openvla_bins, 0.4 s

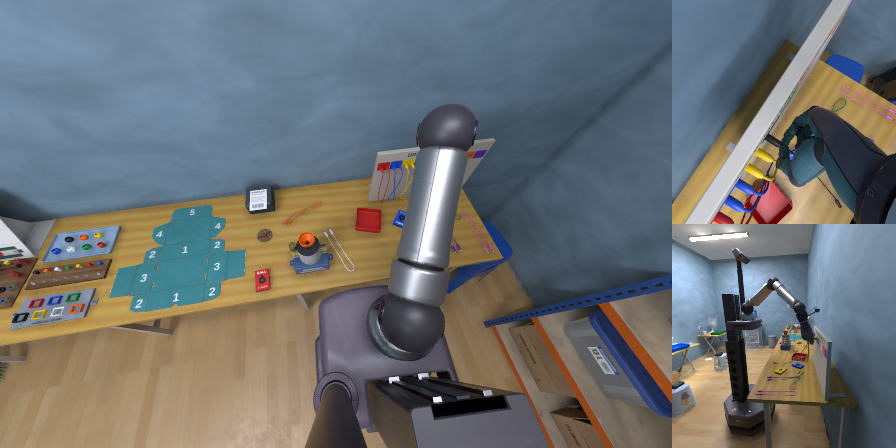R 341 -225 925, -62 26 74, 77 5 63, 0, tips 17 40 107, 19 51 108, 7 45 62, -10 43 56, -22 42 50. Base. Camera 901, 0 -52 -86

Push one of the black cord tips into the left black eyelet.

132 129 124 128 128 128 30 124 97 146 122 161 147 127 127 134 128 126 135 129 126 132 128 128 128
